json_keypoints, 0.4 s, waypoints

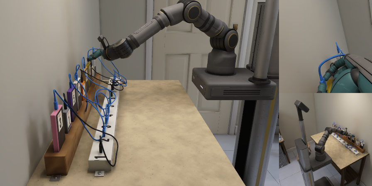R 693 62 1001, 89 -8 -45, -6 -100 5, 2, tips 15 28 90, 16 48 92, 5 37 54. Base. Camera 496 1228 1243, -3 -94 -33, -100 3 1
{"arm": {"points": [586.5, 70.8, 1055.0, 694.1, 72.9, 1000.8, 692.8, 50.6, 1001.9], "thumb": [15.0, 27.9, 90.5], "index": [15.5, 48.4, 91.9], "middle": [5.3, 37.4, 54.0]}, "base": [0.0, 0.0, 0.000]}

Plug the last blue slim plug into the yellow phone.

{"arm": {"points": [588.8, 71.2, 1059.0, 694.8, 71.4, 1001.8, 693.5, 51.1, 1002.9], "thumb": [15.1, 32.6, 88.6], "index": [16.2, 44.0, 89.9], "middle": [5.3, 37.4, 53.9]}}
